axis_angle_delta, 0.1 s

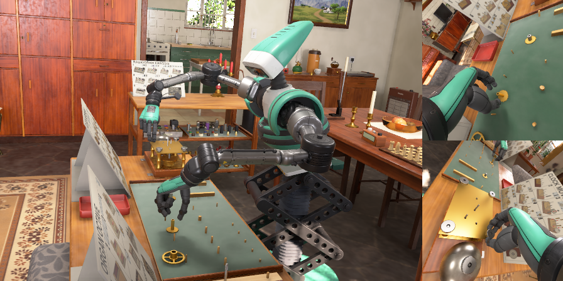R 589 -93 115, 0 -2 -100, 17 99 -2, 17, tips 15 30 124, 24 62 125, 6 61 125, -9 40 60, -21 39 55. L 528 504 63, 0 0 -100, -81 58 0, 30, tips 15 -24 124, 24 -69 125, 6 -69 125, -10 -40 66, -22 -39 60. Base. Camera 603 1579 595, -15 -95 -27, -99 13 8

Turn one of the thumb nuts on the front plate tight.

right position: -0.1 0.0 0.0; rotation: 0.01 -0.03 -1.00 23.5; gripper: 0.2; thumb: 0.2 1.5 -0.5; index: -0.1 -0.8 -0.3; middle: 0.0 -0.9 -0.4; ring: 0.0 0.1 -0.3; little: 0.0 0.1 -0.2
left position: 0.0 0.0 0.0; gripper: 3.0; thumb: 0.0 0.0 0.0; index: -0.1 0.0 0.0; middle: 0.0 0.1 0.0; ring: 0.0 0.0 0.0; little: 0.0 0.0 0.0
base: 0.0 0.0 0.0
